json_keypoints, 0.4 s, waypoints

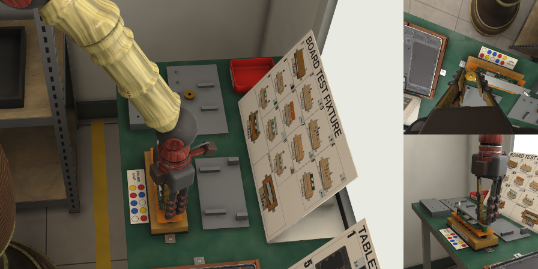R 431 -356 105, 0 1 -100, 15 99 1, 26. Camera -51 -949 1386, 41 44 -80, 79 -61 7
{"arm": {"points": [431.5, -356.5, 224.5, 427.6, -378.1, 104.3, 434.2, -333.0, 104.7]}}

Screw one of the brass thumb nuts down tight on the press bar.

{"arm": {"points": [429.9, -356.5, 224.4, 425.9, -365.2, 104.4, 433.5, -346.2, 104.5]}}
